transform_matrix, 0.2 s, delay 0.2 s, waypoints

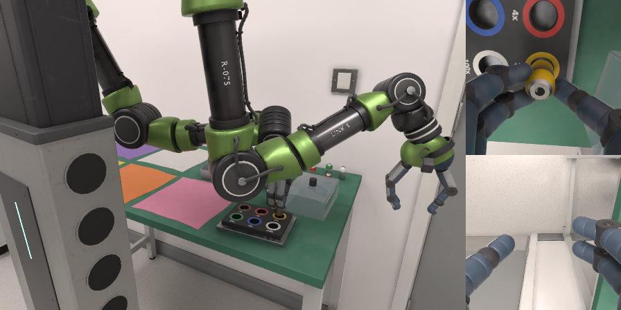R 340 -542 152, 0 0 -100, -17 98 0, 49, tips 0 -34 146, 12 33 147, -12 33 147. L 323 -245 69, 0 0 -100, 100 9 0, 14, tips 0 15 145, 12 -18 146, -12 -13 146. Base. Camera -339 -539 469, 78 53 -35, 56 -83 0
right matrix: -0.985 -0.174 0.002 0.340 -0.174 0.985 0.002 -0.542 -0.002 0.002 -1.000 0.152; gripper: 0.049; thumb: 0.000 -0.034 0.146; index: 0.012 0.033 0.147; middle: -0.012 0.033 0.147
left matrix: -0.091 0.996 -0.002 0.323 0.996 0.091 -0.002 -0.245 -0.001 -0.002 -1.000 0.069; gripper: 0.014; thumb: 0.000 0.015 0.145; index: 0.012 -0.018 0.146; middle: -0.012 -0.013 0.146
base: 0.000 0.000 0.000

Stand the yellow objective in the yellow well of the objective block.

right matrix: -0.985 -0.174 0.002 0.340 -0.174 0.985 0.001 -0.541 -0.002 0.001 -1.000 0.152; gripper: 0.050
left matrix: -0.091 0.996 -0.002 0.324 0.996 0.091 -0.002 -0.245 -0.002 -0.002 -1.000 0.068; gripper: 0.000; thumb: 0.000 0.004 0.141; index: 0.012 -0.006 0.141; middle: -0.012 -0.006 0.143
